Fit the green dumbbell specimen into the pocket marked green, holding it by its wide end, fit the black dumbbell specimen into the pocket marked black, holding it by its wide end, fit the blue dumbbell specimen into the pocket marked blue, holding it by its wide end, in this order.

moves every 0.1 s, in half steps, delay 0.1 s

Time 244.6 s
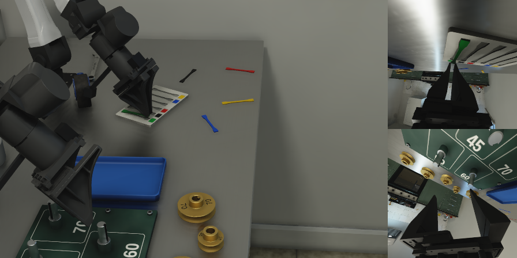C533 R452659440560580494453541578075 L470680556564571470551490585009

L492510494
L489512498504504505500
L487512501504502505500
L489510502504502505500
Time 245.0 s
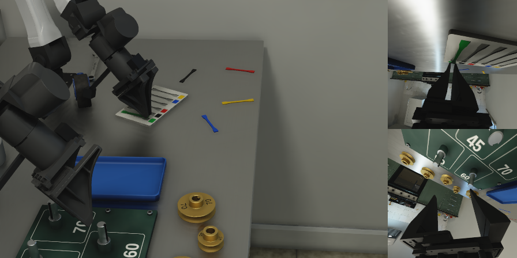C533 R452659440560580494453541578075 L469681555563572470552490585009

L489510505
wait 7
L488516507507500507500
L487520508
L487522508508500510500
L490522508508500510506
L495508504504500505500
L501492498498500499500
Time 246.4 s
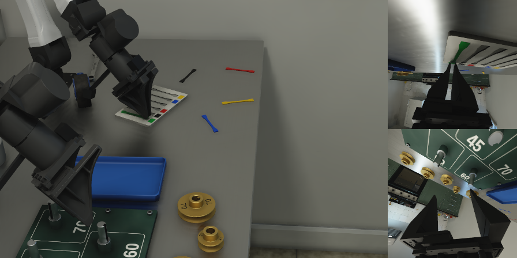C533 R452659440560580494453541578075 L469682555562573471552489585013

L501490498
L499490497
L499490497
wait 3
L511472512497488498500
L522456532495474497500
L537448563494452498500
L550448591491430499510
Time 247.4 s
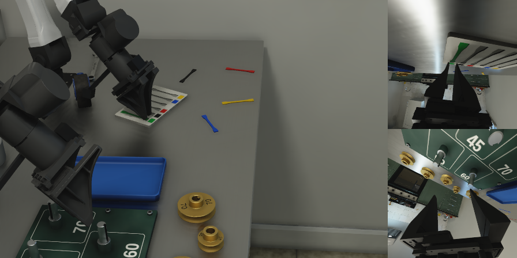C533 R452659440560580494453541578075 L469681557563573472550490586015

L553466612492416504500
L547488625494408508500
L545500628493404510500
L546504629493404510500
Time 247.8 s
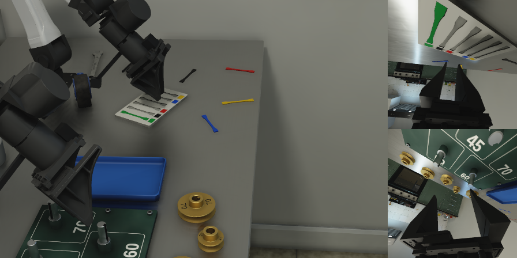C533 R452659440560580494453541578075 L477675570570571491519494598025

L547504627492402509500
L548500626491402506500
L551496622491402503500
L549496621491402503500
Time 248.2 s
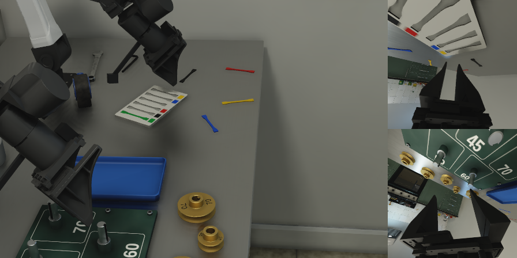C533 R452659440560580494453541578075 L485676589564575519474497597025

L546502622491402503500
L542508621491404503500
L533520609492414504500
L526530591495426504500
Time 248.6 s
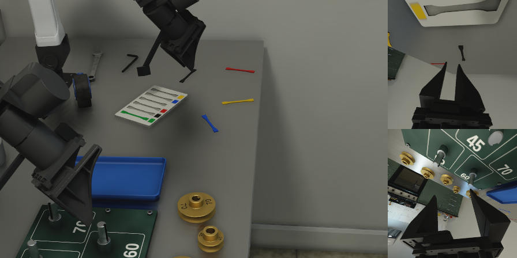C533 R452659440560580494453541578075 L493676606549577541435501576025

L520534564496446502500
L515532539497466498500
L513522521498480496500
hold
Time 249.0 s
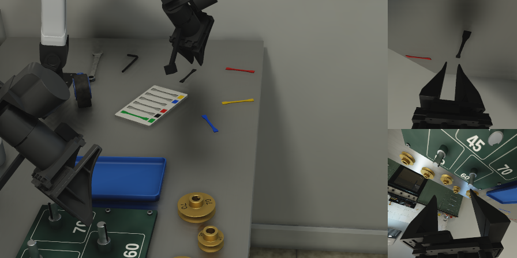C533 R452659440560580494453541578075 L497680618535579551416502554025

hold
hold
hold
L510502507502496497500
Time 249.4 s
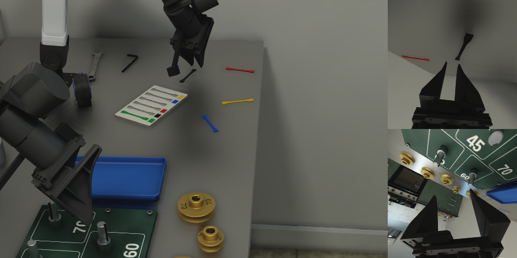C533 R452659440560580494453541578075 L497681618534579551414503551025

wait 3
L496516514503496502500
L484528521504494508500
L478534522505494511500
L476538518
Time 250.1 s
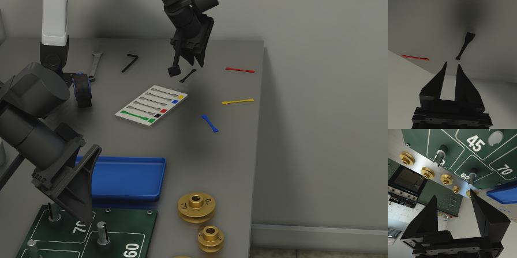C533 R452659440560580494453541578075 L498681619533578552414503550025

L476540511504496512500
L481536507502498511500
L488530507
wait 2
L489528505502498508496
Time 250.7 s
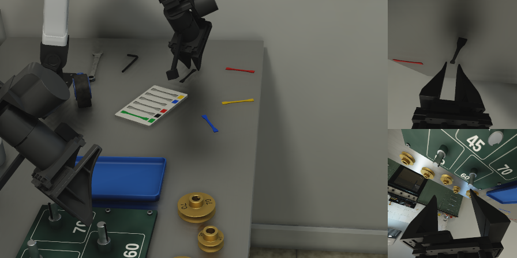C533 R452659440560580494453541578075 L495684620530579553413500549025

hold
L491526503502498508496
hold
L491526503502498508496
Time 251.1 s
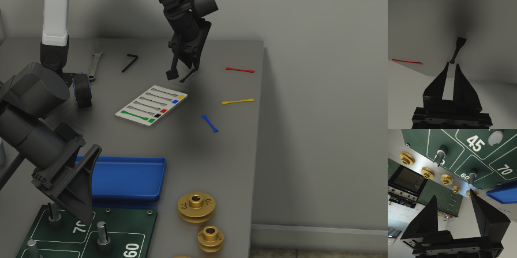C533 R452659440560580494453541578075 L495684620530579553413500549018

hold
L489526505500498507496
hold
L489528505500498507497
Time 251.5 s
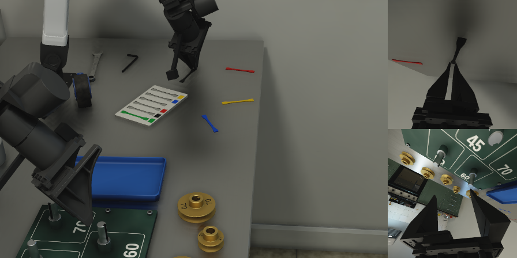C533 R452659440560580494453541578075 L495684620530579554413499549010

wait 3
L498488496501504503500
L502452487499514497500
L489438455501536496500
L474430420500562493500
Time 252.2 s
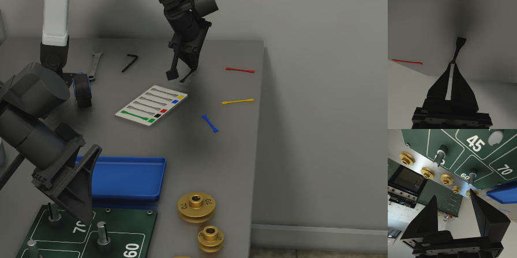C533 R452659440560580494453541578075 L495684620530579553414499550009

L464436392499584490500
L450460376500598493500
L452480377502604497500
L459486377503606495500
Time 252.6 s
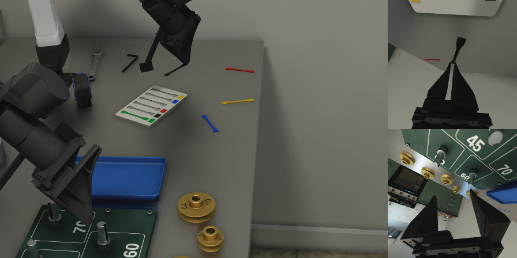C533 R452659440560580494453541578075 L490673606551577539436503577009

L465486376503608492500
L466486374502610489500
L462492374501610488500
L457496373501610488500
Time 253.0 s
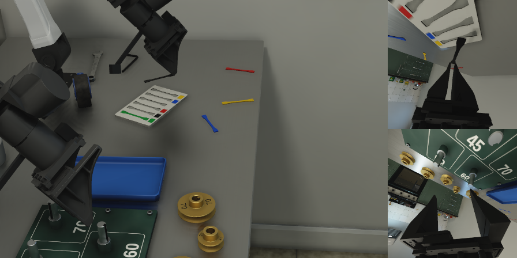C533 R452659440560580494453541578075 L483672588565575512479503598009

L453502373501610488500
L453508375502608489500
L455522386501600491500
L462534402502584494500
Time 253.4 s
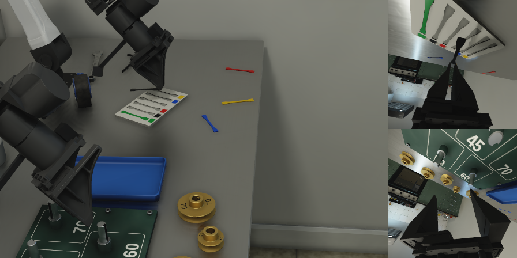C533 R452659440560580494453541578075 L476673571565573479528502596009

L473540429501562496500
L484540451502542497500
L494530472
hold
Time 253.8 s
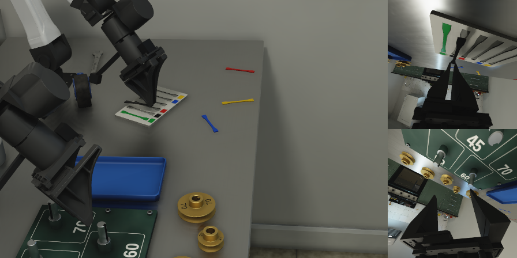C533 R452659440560580494453541578075 L472678561557573462554501584009

hold
hold
hold
hold
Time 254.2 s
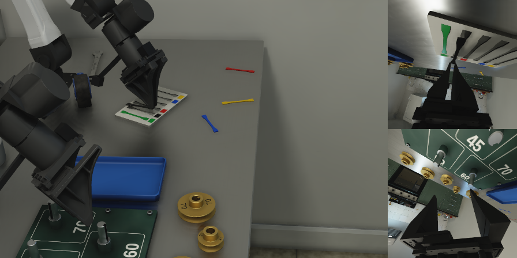C533 R452659440560580494453541578075 L473678560557572461557500582009

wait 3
L495514497499508502500
L496518499499512502500
L496520499499514502500
L497520501
